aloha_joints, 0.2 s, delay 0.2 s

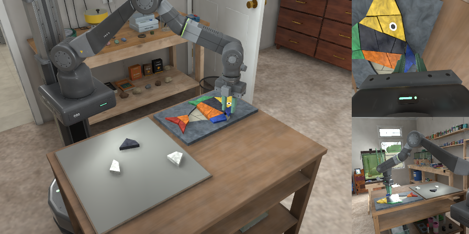R joints -39 64 48 0 68 114, 629 380 52, 0 0 -100, 96 26 0, 27. Torso joints 483. Base. Camera 1300 -426 719, -65 52 -56, 64 77 -3
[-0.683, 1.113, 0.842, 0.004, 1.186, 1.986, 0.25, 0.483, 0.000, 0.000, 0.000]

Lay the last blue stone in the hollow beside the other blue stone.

[-0.686, 1.113, 0.850, -0.004, 1.174, 1.991, 0.00, 0.483, 0.000, 0.000, 0.000]
